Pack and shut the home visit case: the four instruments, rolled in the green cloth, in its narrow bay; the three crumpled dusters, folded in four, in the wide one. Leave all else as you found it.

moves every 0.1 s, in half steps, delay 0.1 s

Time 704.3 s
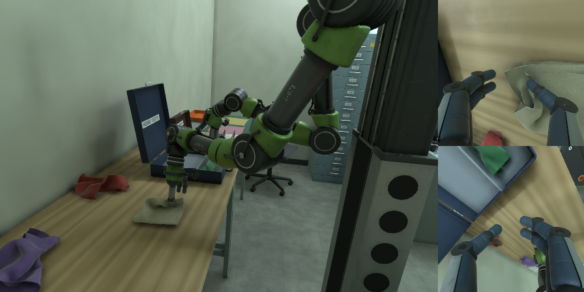C518 R486586517464593495564521426030t500476646i512523646m488523647e596564482 L468625478504595532477532408050t500535646i512467647m488467646e527555413

hold
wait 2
L502500499
L501500504
L503500510
L505498515
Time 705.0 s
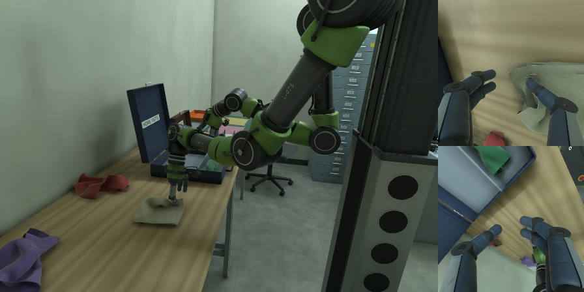C518 R486586517464593495564521426030t500476646i512523646m488523647e596564482 L468625480504595531478531408050t500534646i512467647m488467646e526554414

L504498520
L505498523
L506498525
L508500527
L507498527498500501500
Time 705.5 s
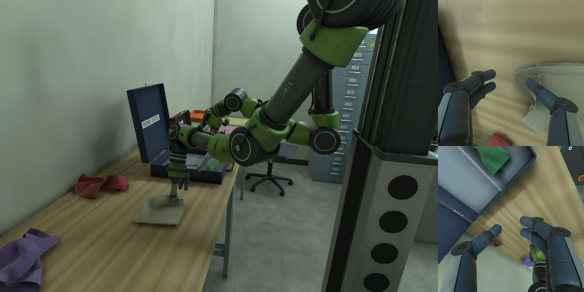C518 R486586517464593495564521426030t500476646i512523646m488523647e596564482 L469625484504595531478531408050t500534646i512467647m488467646e525552417

L506496525
L506492525496500501500
L505490522494502502500
L505484515493502504500
L504478505492504507500
